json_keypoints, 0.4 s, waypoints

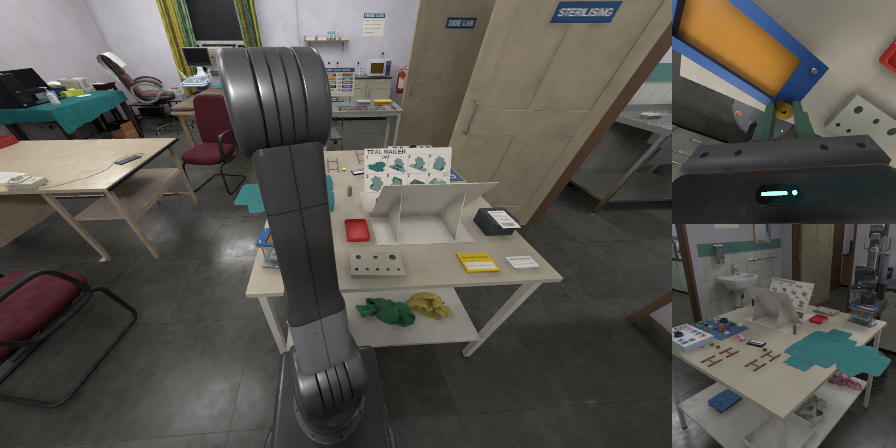R 458 56 144, 0 0 -100, 53 -85 0, 23. Base. Head -4 40. Camera -85 -6 674, 76 -5 -64, -7 -100 0
{"arm": {"points": [458.3, 56.2, 264.3, 447.0, 74.3, 144.3, 469.7, 37.6, 144.3]}, "base": [0.0, 0.0, 0.000], "head": [-0.070, 0.700]}

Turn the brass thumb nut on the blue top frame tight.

{"arm": {"points": [459.1, 55.8, 262.6, 463.4, 65.1, 142.6, 455.1, 46.5, 142.6]}, "base": [0.2, 0.6, 0.000], "head": [-0.068, 0.699]}
